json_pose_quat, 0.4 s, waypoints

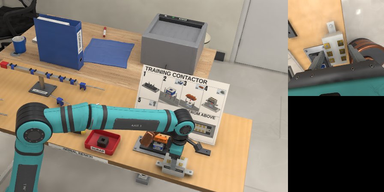R 469 -539 69, 0 0 -100, -99 -11 0, 76. Camera -531 -771 1230, 72 29 -63, 41 -91 6
{"arm": {"position": [0.469, -0.539, 0.069], "rotation": [0.000, -0.744, 0.669, 0.001], "gripper": 0.076}}

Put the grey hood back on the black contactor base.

{"arm": {"position": [0.469, -0.539, 0.043], "rotation": [0.000, -0.744, 0.669, 0.000]}}
